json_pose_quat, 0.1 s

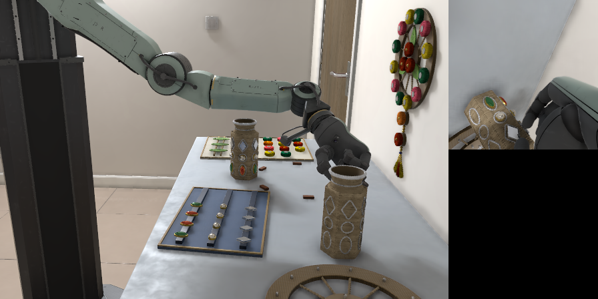R 709 435 121, 67 -70 -26, 53 69 -49, 7, tips 22 37 129, 24 74 131, 8 52 83, -13 49 73. Camera 1261 -188 431, -82 50 -29, 52 85 1
{"arm": {"position": [0.709, 0.435, 0.121], "rotation": [0.476, 0.107, 0.787, -0.379], "gripper": 0.007, "thumb": [0.022, 0.037, 0.129], "index": [0.024, 0.074, 0.131], "middle": [0.008, 0.052, 0.083], "ring": [-0.013, 0.049, 0.073]}}

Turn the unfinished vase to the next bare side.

{"arm": {"position": [0.706, 0.437, 0.136], "rotation": [0.432, 0.159, 0.816, -0.348], "middle": [0.008, 0.053, 0.088], "ring": [-0.013, 0.049, 0.079]}}
